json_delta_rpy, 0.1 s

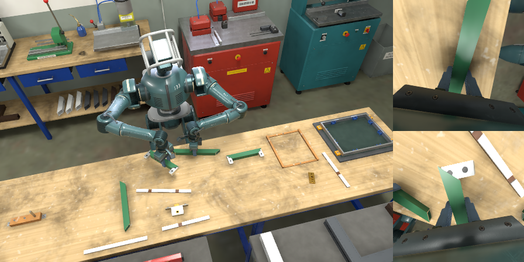R 469 -89 979, 1 0 -100, 65 -76 1, 30. L 385 91 915, 0 0 -100, -96 28 0, 30. Base. Camera 1445 -69 2250, -67 11 -73, 22 97 -5

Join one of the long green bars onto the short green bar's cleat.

{"right": {"position": {"x": -3.3, "y": -1.0, "z": 0.8}, "rotation": {"roll": -0.3, "pitch": -0.3, "yaw": 7.1}, "grip": 0.00}, "left": {"grip": 0.00}}
